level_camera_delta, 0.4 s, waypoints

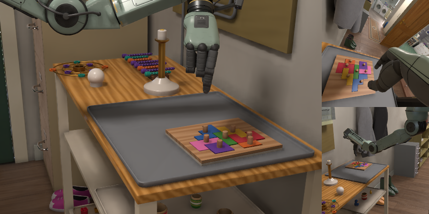R 114 325 1078, 1 100 0, -8 0 -100, 30, tips 19 22 149, 19 91 150, 8 53 90, -13 48 80. Camera 478, 0 34 94, 100 -1 0

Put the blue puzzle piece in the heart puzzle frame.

done
